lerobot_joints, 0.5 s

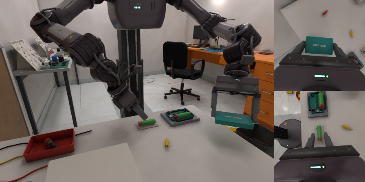R joints 35 50 -52 83 -64 2 -161, 479 -186 55, 5 57 -82, 100 -9 0, 32. L joints 50 17 -53 58 -47 -24 -131, 668 29 89, 41 -42 -81, -71 -70 0, 95. Torso joints 797. Base. Camera 939 -397 343, -86 36 -37, 40 92 -3
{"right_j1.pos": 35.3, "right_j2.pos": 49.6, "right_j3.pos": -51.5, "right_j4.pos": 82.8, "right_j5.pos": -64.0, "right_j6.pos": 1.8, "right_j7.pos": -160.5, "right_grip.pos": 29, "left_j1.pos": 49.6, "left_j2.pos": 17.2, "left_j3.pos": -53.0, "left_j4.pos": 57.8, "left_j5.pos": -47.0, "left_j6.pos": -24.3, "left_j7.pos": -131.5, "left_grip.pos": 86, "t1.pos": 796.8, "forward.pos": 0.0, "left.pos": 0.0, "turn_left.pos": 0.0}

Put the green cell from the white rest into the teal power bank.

{"right_j1.pos": 33.9, "right_j2.pos": 45.1, "right_j3.pos": -51.8, "right_j4.pos": 78.9, "right_j5.pos": -62.0, "right_j6.pos": -0.6, "right_j7.pos": -162.9, "right_grip.pos": 29, "left_j1.pos": 49.6, "left_j2.pos": 17.3, "left_j3.pos": -53.0, "left_j4.pos": 57.9, "left_j5.pos": -47.0, "left_j6.pos": -24.3, "left_j7.pos": -131.4, "left_grip.pos": 75, "t1.pos": 796.7, "forward.pos": 0.0, "left.pos": 0.0, "turn_left.pos": 0.0}
